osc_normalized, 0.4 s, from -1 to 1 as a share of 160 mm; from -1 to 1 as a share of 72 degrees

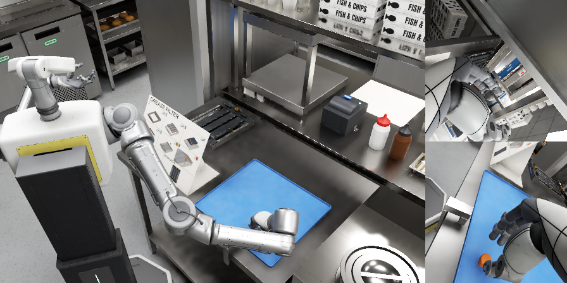R -273 -621 943, 0 0 -100, 97 26 0, 34, tips 14 26 134, 25 76 135, 7 76 135, -11 43 71. L 700 -58 1210, -7 -78 62, 2 63 78, 50, tips 13 -17 134, 26 -84 135, 7 -84 135, -11 -44 71. Base. Camera -1048 -313 2113, 75 -15 -65, -23 -97 -5

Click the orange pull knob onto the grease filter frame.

[0.000, -0.005, -0.013, 0.000, 0.000, 0.000, 0.34, 0.000, 0.000, 0.000, 0.000, 0.000, 0.000, 0.000, 0.000, 0.000, 0.000, 0.000, 0.000, 0.000, 0.000, 0.000, 0.000, 0.000, 0.000, 0.03, 0.000, 0.000, 0.000, 0.000, 0.000, 0.000, 0.000, 0.000, 0.000, 0.000, 0.000, 0.000, 0.000, 0.000, 0.000]
